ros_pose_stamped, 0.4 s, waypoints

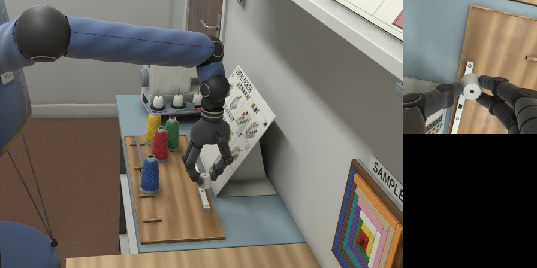R 820 -397 105, 0 0 -100, -94 -34 1, 21, tips 0 -22 176, 15 22 177, -15 21 177. Base. Camera 786 -1751 905, 1 90 -45, 100 3 8
pose: {position: {x: 0.8202, y: -0.3967, z: 0.1055}, orientation: {x: 0.820, y: -0.572, z: -0.001, w: 0.003}}
gripper: {position: 0.0213}
thumb: {thumb_x: 0.0000, thumb_y: -0.0222, thumb_z: 0.1755}
index: {index_x: 0.0152, index_y: 0.0218, index_z: 0.1770}
middle: {middle_x: -0.0152, middle_y: 0.0212, middle_z: 0.1773}
base: {forward: 0.0000, left: 0.0000, turn_left: 0.000}

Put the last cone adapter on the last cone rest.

pose: {position: {x: 0.8249, y: -0.2994, z: 0.1355}, orientation: {x: 0.836, y: -0.549, z: -0.005, w: 0.000}}
gripper: {position: 0.0064}
thumb: {thumb_x: 0.0000, thumb_y: -0.0102, thumb_z: 0.1716}
index: {index_x: 0.0152, index_y: 0.0128, index_z: 0.1740}
middle: {middle_x: -0.0152, middle_y: 0.0122, middle_z: 0.1743}
base: {forward: -0.0001, left: 0.0000, turn_left: 0.000}
